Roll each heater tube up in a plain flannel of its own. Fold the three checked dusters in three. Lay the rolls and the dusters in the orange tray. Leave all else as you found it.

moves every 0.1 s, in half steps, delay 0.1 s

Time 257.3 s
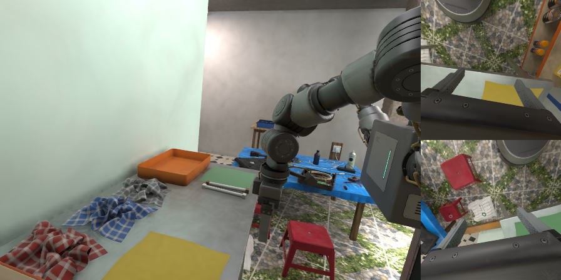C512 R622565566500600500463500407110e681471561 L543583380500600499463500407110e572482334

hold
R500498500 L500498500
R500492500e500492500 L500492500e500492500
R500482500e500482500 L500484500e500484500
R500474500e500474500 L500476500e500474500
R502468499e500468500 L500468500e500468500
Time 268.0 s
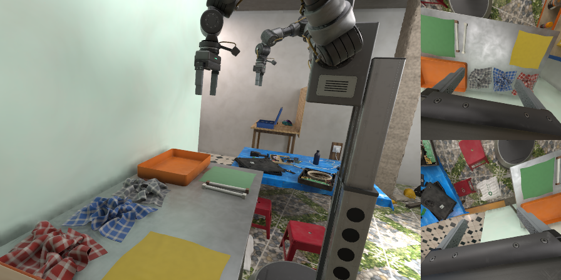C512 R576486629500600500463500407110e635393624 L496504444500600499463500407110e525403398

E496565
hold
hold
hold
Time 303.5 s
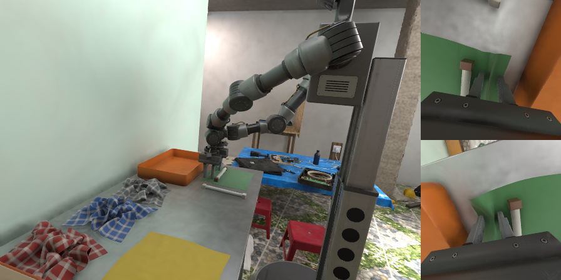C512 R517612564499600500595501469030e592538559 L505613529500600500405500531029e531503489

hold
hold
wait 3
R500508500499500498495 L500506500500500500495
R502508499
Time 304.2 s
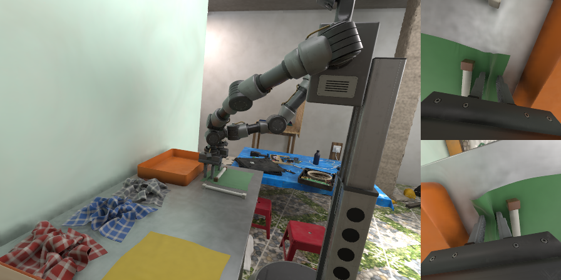C512 R517612564499600500595501469025e592538559 L505613529500600500405500531025e531503489

hold
hold
R503506501
hold
R503506501500500500495 L501506497500500500495
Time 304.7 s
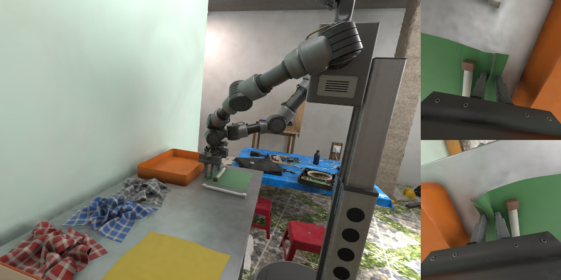C512 R517612564500600500595500469020e592538559 L505613529500600500405500531021e531503489

R504506500 L503506497
R506506500500500500495 L506504498500500500495
R508506499 L506504498
R508506499499500498497 L505504496499500498497
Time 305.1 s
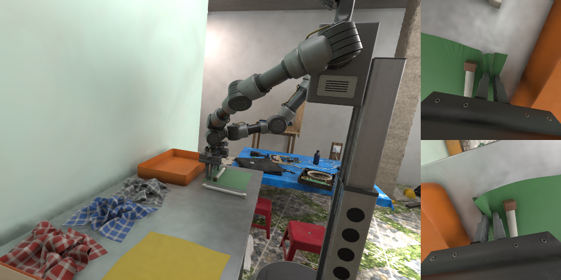C512 R517612564499600500595501469011e593539559 L506613529499600500405499531011e529503488

L507504495
R506506498 L506506498500500500497
hold
R504506500500500500497 L501504497499500498506
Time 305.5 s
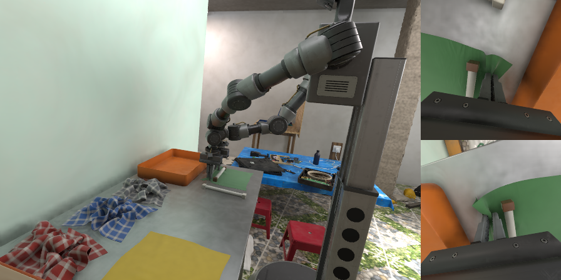C512 R518612564499600500595500469010e594539559 L507613529499600500405499531002e529502487

R503506501500500500505
R503506501499500498505 L501504497500500500497
L501504497500500500497
hold
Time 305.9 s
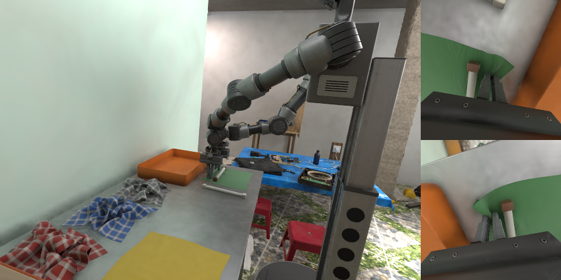C512 R518612564499600500595500469010e594539559 L507613528500600500405500531006e528502487

hold
hold
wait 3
R503504501502500499492 L500502500500500500497
R503502501
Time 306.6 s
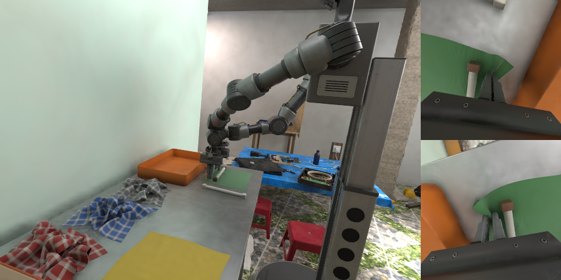C512 R518612564499600500595500469009e594539559 L507613528500600500405500532002e528502486

R503500501 L500500500
R502500499500500500497 L500498500
L499498498
hold
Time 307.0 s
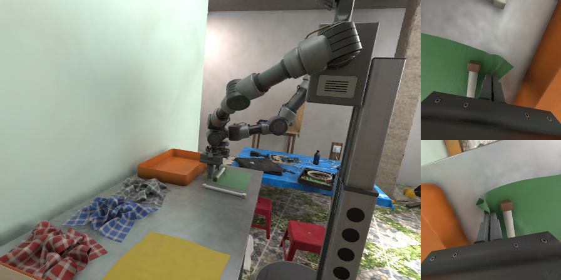C512 R519612564499600500595501469002e594540559 L507612528500600500405500532002e528502486

R501500502499500498497
hold
R500500500500500500500
hold
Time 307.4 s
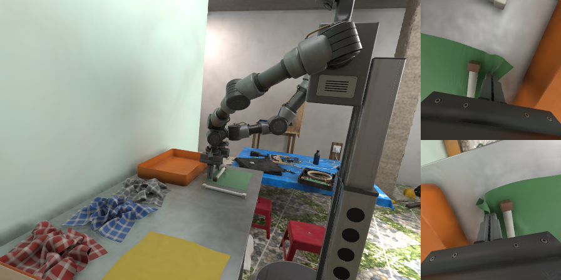C512 R519612564500600500595500469002e594539559 L507612528500600501405500532002e528502486

hold
R503498501501500502500 L501496497499500503500
R504494500502500506500 L501494497500500504500
R504490500504500509500 L503490497501500508500
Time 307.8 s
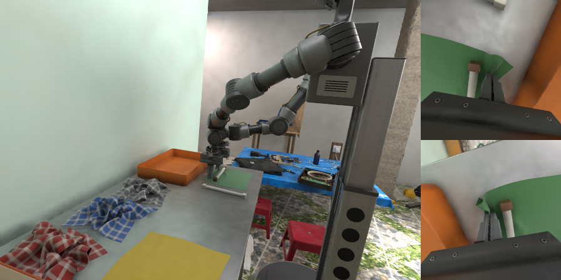C512 R519612564498600500595502469002e596540559 L507612528498600500405498532002e526501485

R506486500504500511500 L507484497504500511500
R508482499505500513500 L509480496506498515500
R510480498506500515500 L509480494505498517500
R510482498505500517500 L509482494504500516500
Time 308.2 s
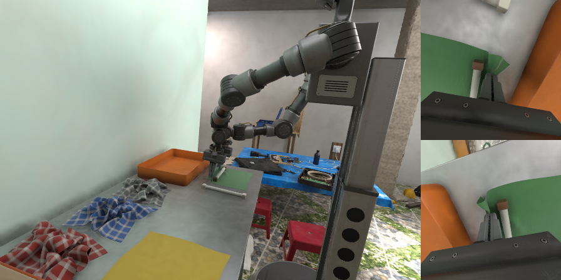C512 R520608563490599503595510469002e602543559 L509609528490599504405489531002e522499481

R510484498505500517500 L509484496504500516500
R510484498507500517500 L509484496505500517500
R512484497507500517500 L511484496505500517500
R514486497505500517500 L513484495507500517500
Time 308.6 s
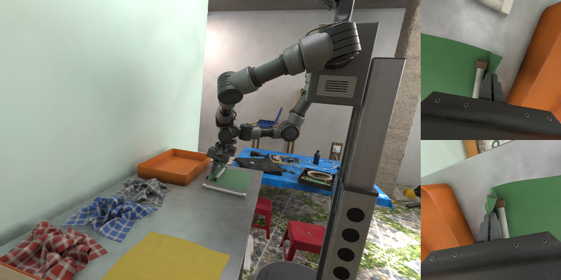C512 R523604563476597508592525470002e613548562 L511604527476597508408475530002e518496476

R514488497505500517500 L513486495507500517500
R514490497507500517500 L513490495505500517500
R512492497507500519500 L513492495506500519500
R514496497506500519500 L515496494506500519500
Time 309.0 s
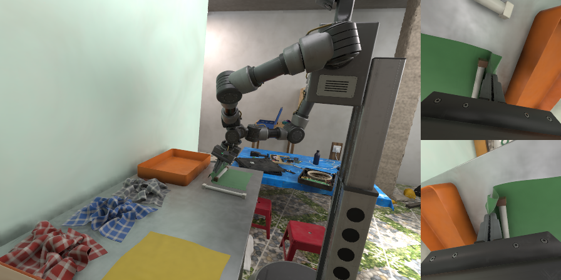C512 R525602561464593512588538472002e622550567 L514602526464593512412462529002e517496475

R514496497506500519500 L515496494506500519500
R514496497506500519500e534500530 L513498495506500519500
R514498497506502519500e530498531 L513498495506500519500
R516500496507502519500e526498533 L515500494506500519500
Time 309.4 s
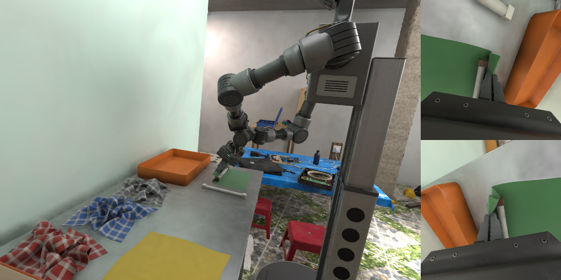C512 R528601561453587515583549473002e627550571 L516601525453587516417451527002e519498475

R514500497507500519500 L513500495506500519500
R514502497506500521500 L513502495506500519500e519536494
R514504497506500521500 L515504494506498521500e523546487
R516508496508500520500 L515506494506498521500e525542492
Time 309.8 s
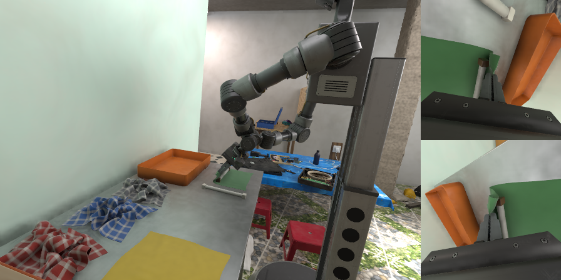C512 R531602560440577519573563476002e634549578 L520602524440578520426437524002e523506475

R516510496508500520500 L515510494506500521500
R514510497507500519500 L513512495506500519500
R512510497507500517500 L511510496505500517500
R510508498505500513500 L509508496505500513500
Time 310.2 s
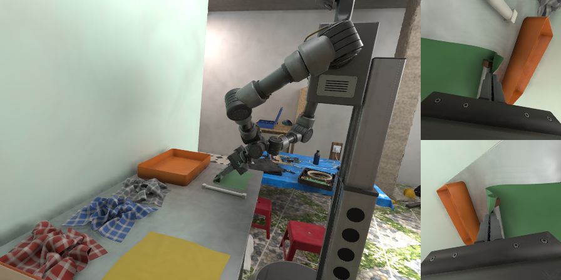C512 R534604559431568522565573479002e637550578 L522604523431569523435427521002e527512476

R508506499504500509500 L506504498504500509500
L503502497
R500500500
hold
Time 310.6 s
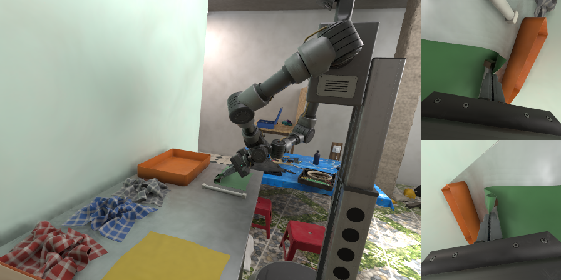C512 R535605558427564524561577481002e639550577 L524605523427564524439423520002e530514476

hold
R503502501 L500502500
L504502499501500502500
R506506500501502502500 L506504498
R507508497501502504500 L507506497501498504500
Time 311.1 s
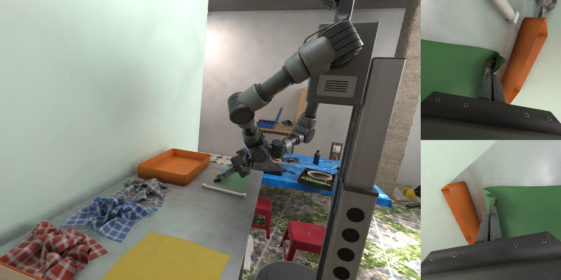C512 R535605558427564524561577480002e639550577 L524605523427564525439423520002e531515476

R507508497501500504500 L507508495
R507506497 L507508495501500504500
R508504499501500502500 L506506498
R504504500 L504504499
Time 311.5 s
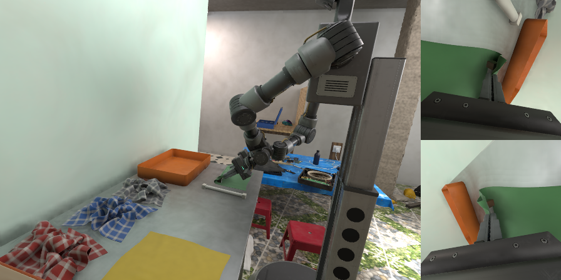C512 R537606558426562524559578481002e641550576 L525607522425562525441421519002e533517477

R503502501501500502500
hold
hold
hold
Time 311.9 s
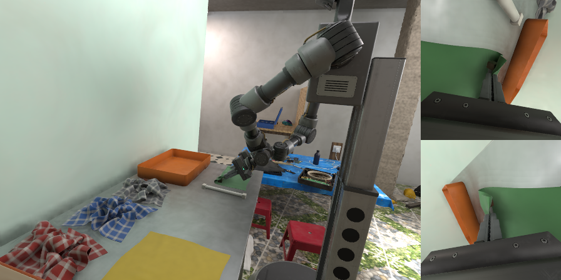C512 R537607558425561524558579481002e641550576 L526607522425562525441421519002e533517477

hold
R500500500500502500510
R500500500500502500508
R500500500500500500500
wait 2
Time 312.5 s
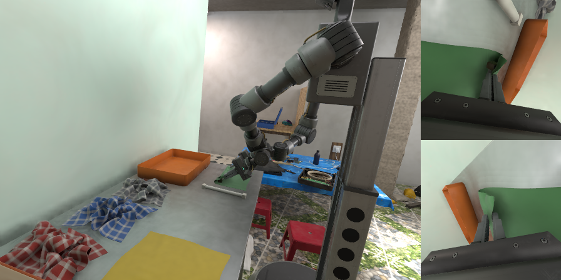C512 R537607558425562524558579481010e641550575 L526607522425562525441421519002e533517477

hold
R500498500500500500510
hold
hold
hold
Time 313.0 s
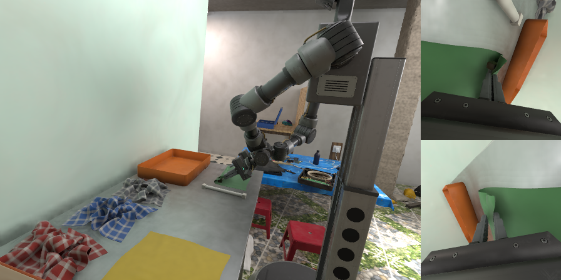C512 R537607558425562524558579481020e641550575 L526607522425562525441421519002e533517477

R500500500500500500510
hold
hold
hold
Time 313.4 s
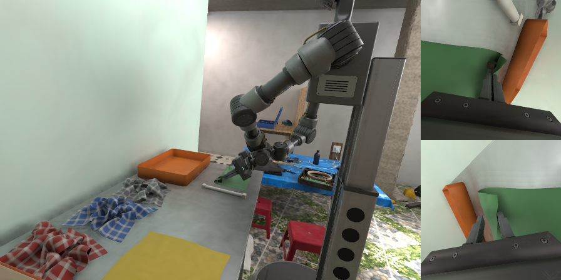C512 R537607558425562524558579481030e641550575 L526607522425562525441421519002e533517477

R502498499
R506494498499500498500
R511492496498500494505
R517488495496500491500
R521488494497500488500
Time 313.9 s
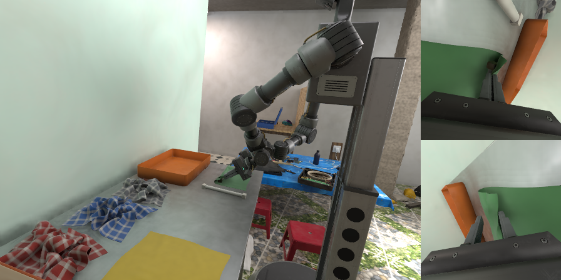C512 R540605557427565523561576480035e643550576 L526607522425562525441421519002e533517477

R520486492497500488500
R519488493496500491505
R513492495498500494500
R507496497499500496500
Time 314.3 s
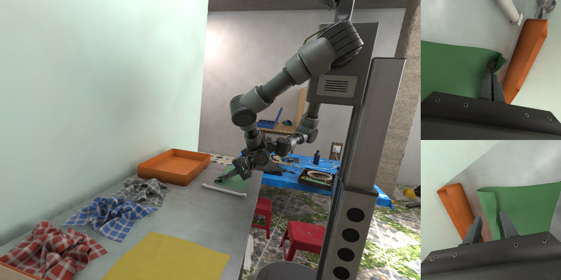C512 R543603556432570522566571478040e644550577 L526607522425562525441421519002e533517477

hold
hold
hold
R498498501499500496500
R496498501499500492500
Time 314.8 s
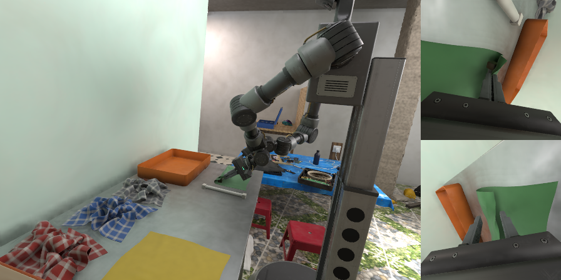C512 R544602556433571521568570478040e644550577 L526607522425562525441421519002e533517477

R492496501497500486500
R487496499494500479500
R483494500490500474500
R481494501490500470500
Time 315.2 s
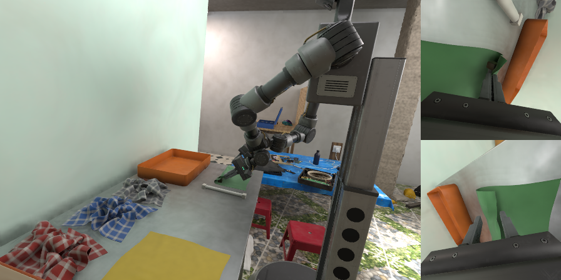C512 R542602556442579519575561475040e641550577 L526607522425562525441421519002e533517477

R482492503488500466500
R480492504488500464500
R484494502489500461500
R484496502489500463504
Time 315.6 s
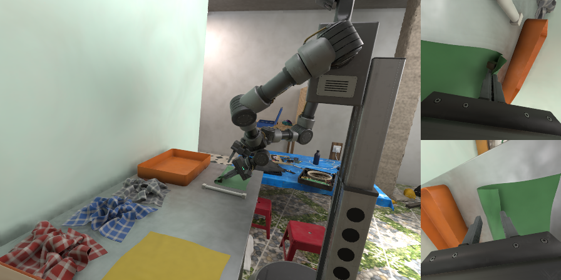C512 R537600557467594511589535471040e630551567 L526607522425562525441421519002e533517477

R484496502488500466500
R487498501489500468500
R489500500489500468500
R490502502489500468500
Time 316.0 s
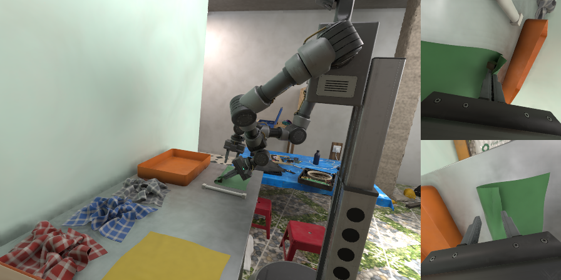C512 R534600557491600503595509469044e617549558 L526607522425562525441421519002e533517477

R490506502488500466500
R490510502489500463500
R491510499489500463500
R492510501488500466500
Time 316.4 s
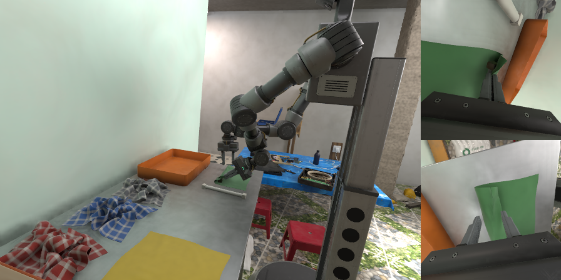C512 R532602557518598494593481470044e600542555 L526607522425562525441421519002e533517477

R492510501490500470500
R494508500492500475500
R496506501495500483500
R500504500497500488500
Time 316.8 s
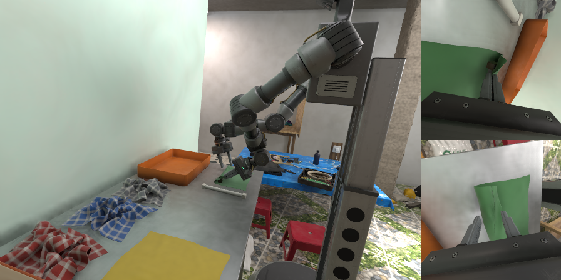C512 R531604557536593488588462472044e586534556 L526607522425562525441421519002e533517477

R500502500
hold
hold
R498502501
R498504501500500500507
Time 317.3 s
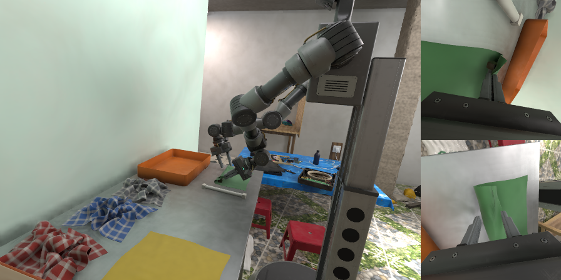C512 R531604557538591488587460472044e584532556 L526607522425562525441421519002e533517477

R498506501
R498508501
R498508501
R502510499
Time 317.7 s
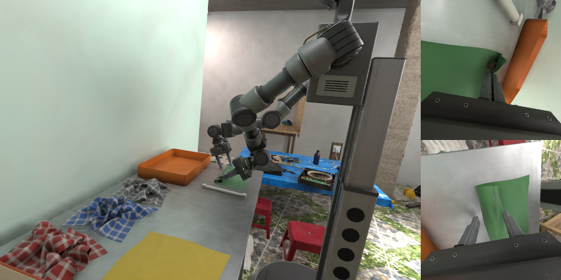C512 R530606557539591488587459472051e583531556 L526607522425562525441421519002e533517477

R504512499
R507514497
R506512498
R506508498500500500497
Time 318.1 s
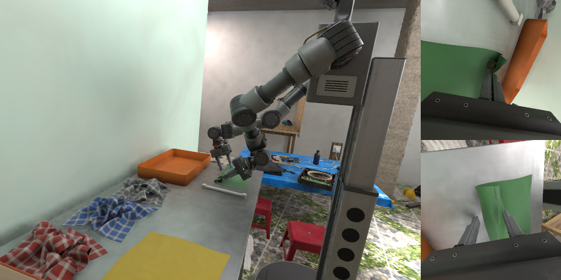C512 R531608557539591488587459472051e583531556 L526607522425562525441421519002e533517477

R506504498
R506504498
R506504498500500500497
R506504500
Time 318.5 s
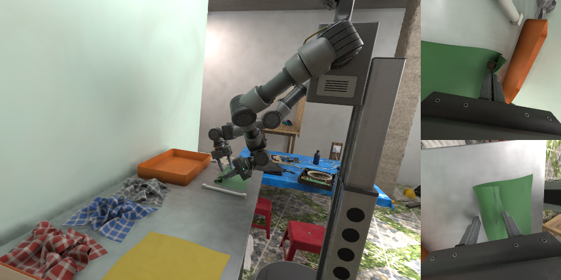C512 R532609557539591488587460472048e583532556 L526607522425562525441421519002e533517477

R506504500500500500497
R508506499
R507506497499500498497
R509506496
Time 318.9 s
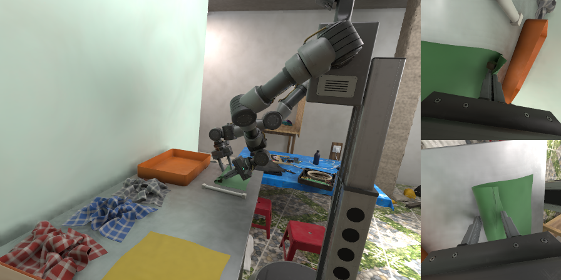C512 R533610556538592488587460472040e585533556 L526607522425562525441421519002e533517477

R507506497499500498497
R509506496
R506504498499500498497
hold
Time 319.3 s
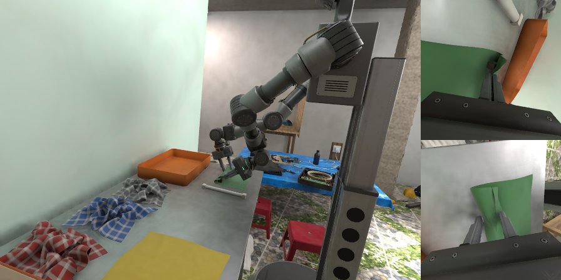C512 R533610556538592488587460472037e585533556 L526607522425562525441421519002e533517477

R504504499499500498497
hold
R504502499500500500497
hold
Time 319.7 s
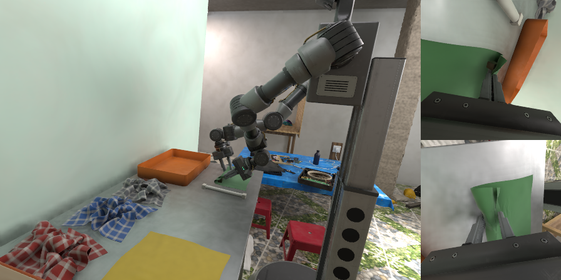C512 R534610556538591488587460472031e585533555 L526607522425562525441421519002e533517477

R502502499500500500497
hold
R500500500500500500497
hold
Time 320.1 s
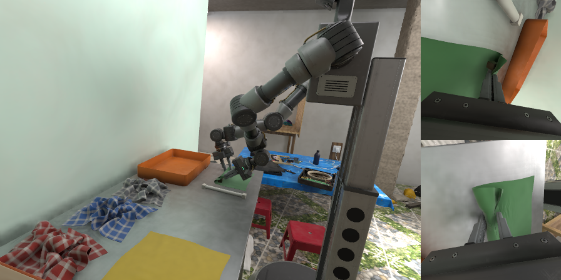C512 R534610556538592488587460472022e586534555 L526607522425562525441421519002e533517477

hold
hold
hold
R500500500500500500497
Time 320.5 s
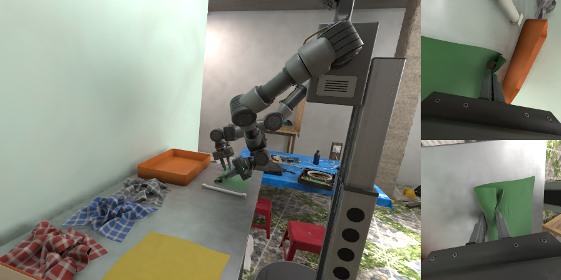C512 R534610556538592488587460472022e586534555 L526607522425562525441421519002e533517477

hold
R500500500500500500497
hold
hold
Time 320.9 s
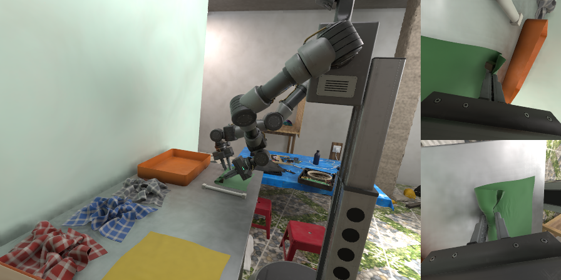C512 R534610556538592488587460472019e586534555 L526607522425562525441421519002e533517477

hold
L502500499500500500510
L502500499500500500508
hold
hold
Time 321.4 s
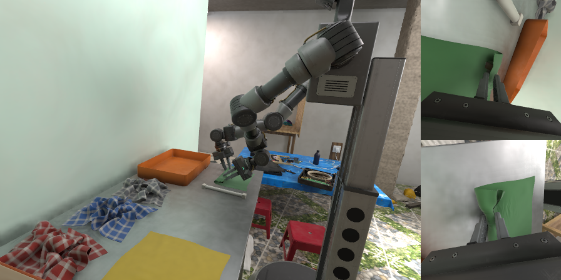C512 R534610556538592488587460472019e586534555 L526607522425562525441421519012e533517477

L500498500498500501510
hold
hold
hold
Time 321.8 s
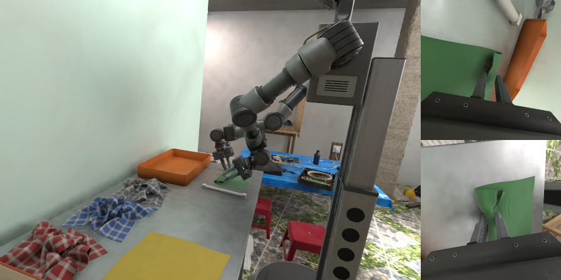C512 R534610556538592488587460472019e586534555 L526607522425562524441421520020e533517476

L500500500502500499510
hold
hold
hold
L502498499500500500504
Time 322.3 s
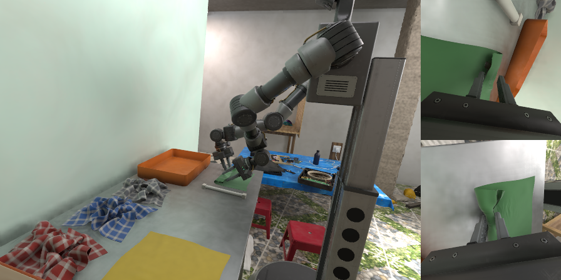C512 R534610556538592488587460472019e586534555 L526607522425562525441421519030e533517477

L506494498499500498500
L511490496498500494504
L519488493496500491500
L522486491495500487504
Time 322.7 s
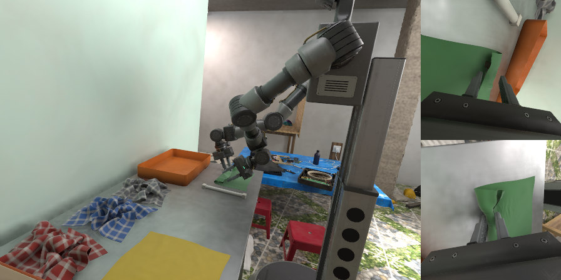C512 R534610556538592488587460472019e586534555 L528605521427564524439423520038e532518473

L520486492494500485500
L516486496495500483500
L508488499495500483500
L501490502493500481504e487492490
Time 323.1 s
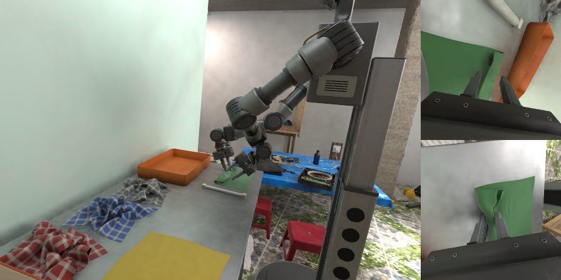C512 R534610556538592488587460472019e586534555 L531602520435573521430432523042e529519467

L497492503494500479500
L493494505493500477500
L491494504491500473500
L489494504491500471500
